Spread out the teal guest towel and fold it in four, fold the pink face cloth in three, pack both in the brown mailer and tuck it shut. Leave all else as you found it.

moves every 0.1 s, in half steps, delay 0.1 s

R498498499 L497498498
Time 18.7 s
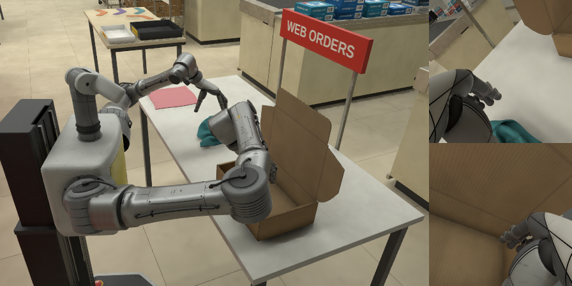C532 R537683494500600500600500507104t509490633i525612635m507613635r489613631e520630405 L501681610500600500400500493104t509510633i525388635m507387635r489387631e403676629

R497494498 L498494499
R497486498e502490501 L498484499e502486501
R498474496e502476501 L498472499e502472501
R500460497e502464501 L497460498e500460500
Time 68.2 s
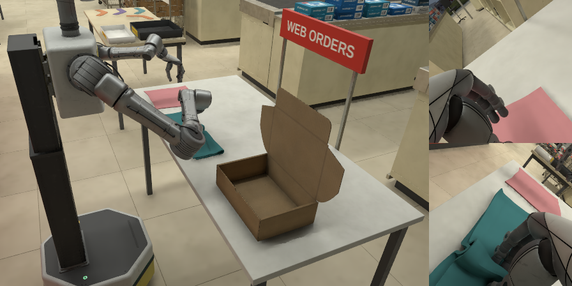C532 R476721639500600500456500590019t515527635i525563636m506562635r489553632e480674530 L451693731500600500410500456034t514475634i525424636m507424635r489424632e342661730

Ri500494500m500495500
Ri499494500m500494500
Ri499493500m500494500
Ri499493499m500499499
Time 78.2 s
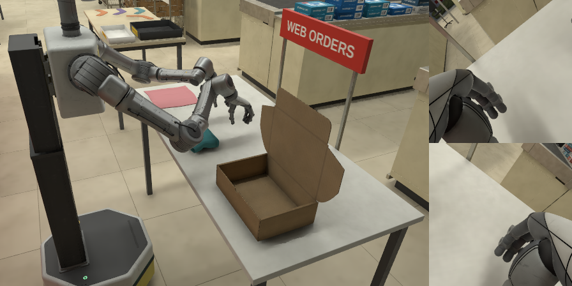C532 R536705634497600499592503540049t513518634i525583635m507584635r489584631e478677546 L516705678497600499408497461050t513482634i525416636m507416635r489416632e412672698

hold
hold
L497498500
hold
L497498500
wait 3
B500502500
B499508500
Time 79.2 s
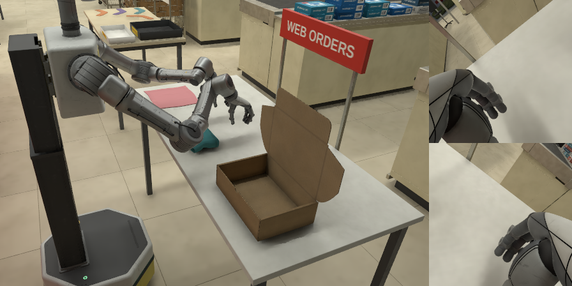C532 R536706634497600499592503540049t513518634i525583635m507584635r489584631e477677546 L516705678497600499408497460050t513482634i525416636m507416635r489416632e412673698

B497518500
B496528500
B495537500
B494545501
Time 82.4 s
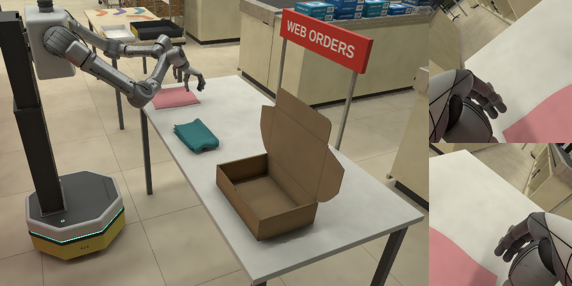C532 R477707727497600499591503540049t513518634i525583635m507584635r489584631e419678639 L458707771497600499408497460050t513482634i525416636m507416635r489416632e353673790

R518560493500504500500 L515560519500504500500
R516562495 L514564518
R511552496 L507556513
R504536498 L504538505
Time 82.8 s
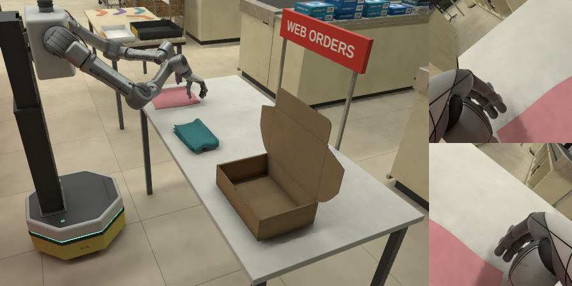C532 R481719726496600499592504538049t513518634i525583635m507584635r489584631e416680640 L461719775496600499408496462050t513482634i525416636m507416635r489416632e353675788

R500520497 L500520500
R498508499 L498506499
R498506499500502500500
hold
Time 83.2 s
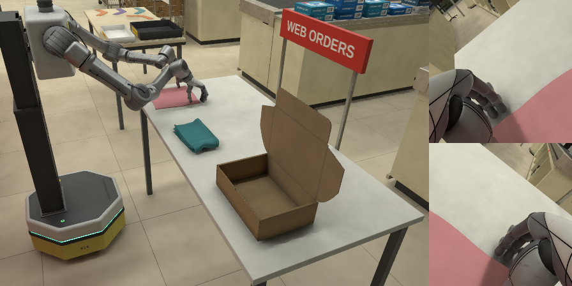C532 R481722726497600499592503538049t513518634i525583635m507584635r489584631e415681640 L461722775497600499408497462050t513482634i524416635m507416635r489416632e352676787

Rt500502501i500499501m500499501r500498500 Lt500498500i500502500m500501500r500502500
Rt501505500i500496500m500496500r500495500 Lt501495500i500505500m500505500r500505500
Ri500496500m500496500r500495500 Lr500505500
Rt501506500i500495500m500495500r500495500 Lt501495500m500505500r500506500
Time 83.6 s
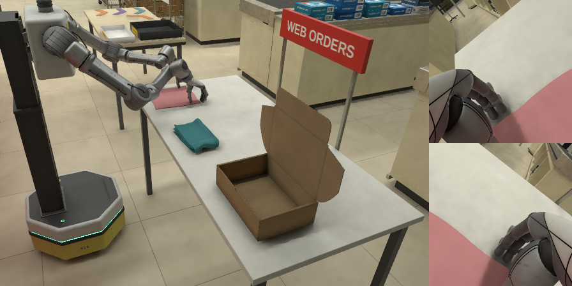C532 R481722726497600499593503538045t514520634i525582635m507580635r489580631e416681640 L461722775497600499408497462044t514480634i525418636m507420635r489420632e353676787

Rm500495500r500495500 Lt501496500i500505500m500504500r500506500
Rt501504500i500495500m500495500r500495500 Lt501496500i500505500m500504500r500506500
Rt501505500i500495500m500495500r500495500 Lt501496500i500505500m500504500r500506500
Rt501505500i500494500m500495500r500495500 Lt501496500i500506500m500504500r500506500
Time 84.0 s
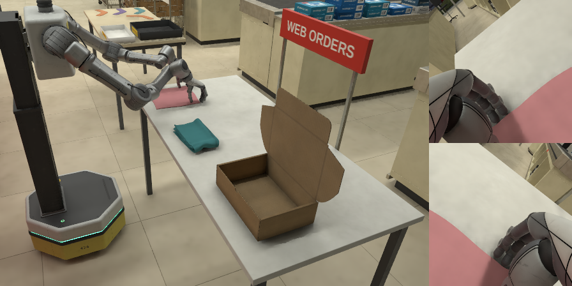C532 R481722726497600499593503538038t514523634i525580636m507574635r489574631e416681640 L461722775497600499408497462038t514477634i525421636m507425635r489427632e353676787

Rt501505500m500495500r500495500 Lt501495500i500506500m500504500r500506500
Rt501506500i500494500m500495500r500495500 Lt501495500i500506500m500504500r500506500
Rt501506500i500493500m500495500r500495500 Lt501495500i500507499m500504500r500506500
Rt501507500i500493500m500495500r500495500 Lt501494500i500507499m500505500r500506500
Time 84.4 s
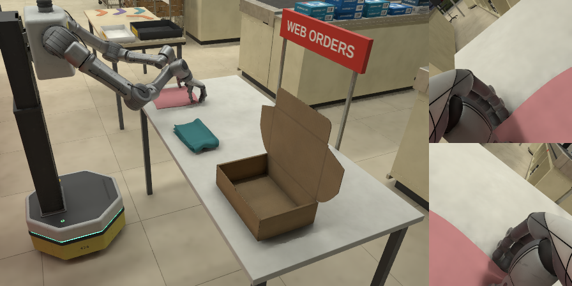C532 R481722726497600499593503538028t515527635i525575636m507568635r489567631e416681640 L461722775497600499408497462029t514474634i525428636m507430635r489435632e353676787

Rt501507499i500493499m500495500r500495500 Lt501494500i500506500m500505500r500506500
Rt501507499i500493499m500495500r500495500 Lt501493500i500504500m500505500r500506500
Rt501503499i500494500m500495500r500495500 Lt501493499i500504500m500505500r500506499
Ri500495500m500495500r500495500 Lt501497499i500505500m500505500r500506499
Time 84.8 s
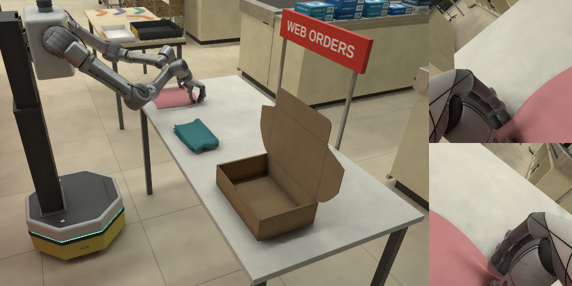C532 R481722726496600499593504538018t515530635i525566635m507562635r489561632e416681640 L461722775496600499408496462019t515471635i525434635m507436635r489442632e353676787

Ri500495500m500495500r500494500 Li500505500m500505500r500506500
Ri500494500m500494500r500494500 Li500505500m500505500
Rt500502500i500494500m500494500r500494500 Li500506500m500505500
Ri500494500m500494500 Li500505500m500505500
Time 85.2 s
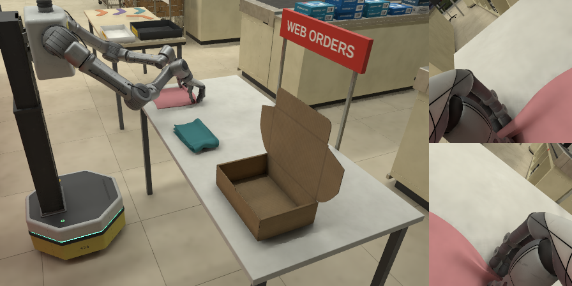C532 R481722726497600499593503538013t515529634i525560636m507556636r489554632e416681640 L461722775496600499408496462013t515471634i525440636m507442636r489448632e353676787

Ri500493499m500495499 Li500506500m500506500
Ri499493499 Li500506499m500506499
Rt501508499i499497499 Lt501496500i500503499m500502499
Rt502516497i498494498m499495498 Lt501487498i498506498m499504498
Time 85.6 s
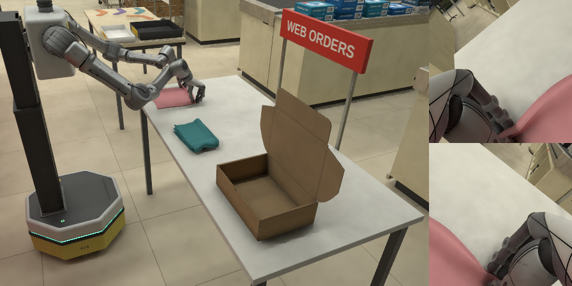C532 R481722726497600499593503538008t515529635i525553635m507553636r489552632e416681640 L461722775497600499408496462007t515471634i525448635m507446636r489448632e353676787

Rt502523494i498491496m499492497 Lt502479495i498507497m499506497
Rt502523493i498490496m499492496 Lt503476493i498509496m499507497
Rt502522493 Lt502478493
Rt502522493i497491496 Lt502478493m500507497
R498504499t502522493 Lt502478493
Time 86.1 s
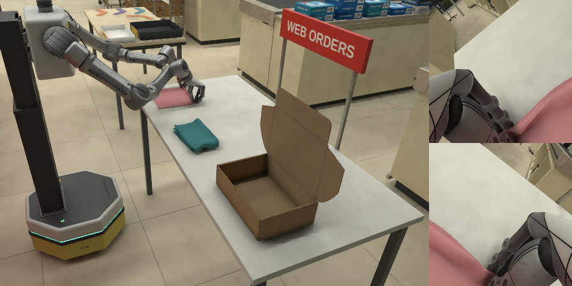C532 R481722726497600499593504538002t516534634i525551635m507552636r489552632e416681640 L461722775496600499408496462002t516467634i526449635m506447635r489448632e353676787

R498502499t502522493 L499502502t502477493i496510495
R497500498t502522493i498490496 L497498500t502477493i496511495m499507496
R489488494t502522493 L488488496t502477493
R479476491t502522493 L481476492t502478493
